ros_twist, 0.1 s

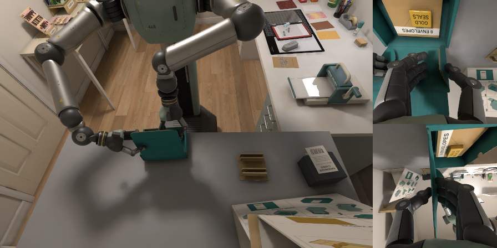R 616 -83 978, -8 88 -47, -100 -9 -1, 4, tips 0 -11 143, 23 8 144, 0 10 144, -23 11 144. L 577 45 988, 42 0 -91, -1 100 -1, 35, tips 0 29 145, 23 -24 147, 0 -24 146, -23 -23 147. Base. Camera 981 195 1666, -56 -12 -82, -5 99 -11

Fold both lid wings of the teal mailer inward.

right_twist: {linear: {x: 0.000, y: 0.000, z: 0.000}, angular: {x: 0.00, y: 0.00, z: 0.00}}
right_gripper: {position: 0.000}
right_thumb: {thumb_x: 0.000, thumb_y: 0.000, thumb_z: 0.000}
right_index: {index_x: 0.000, index_y: 0.000, index_z: 0.000}
right_middle: {middle_x: 0.000, middle_y: 0.000, middle_z: 0.000}
right_ring: {ring_x: 0.000, ring_y: 0.000, ring_z: 0.000}
left_twist: {linear: {x: -0.009, y: 0.050, z: 0.009}, angular: {x: 0.00, y: 0.00, z: -0.27}}
left_gripper: {position: 0.019}
left_thumb: {thumb_x: 0.000, thumb_y: 0.000, thumb_z: 0.000}
left_index: {index_x: 0.000, index_y: 0.000, index_z: 0.000}
left_middle: {middle_x: 0.000, middle_y: 0.000, middle_z: 0.000}
left_ring: {ring_x: 0.000, ring_y: 0.000, ring_z: 0.000}
cmd_vel: {linear: {x: 0.000, y: 0.000}, angular: {z: 0.00}}
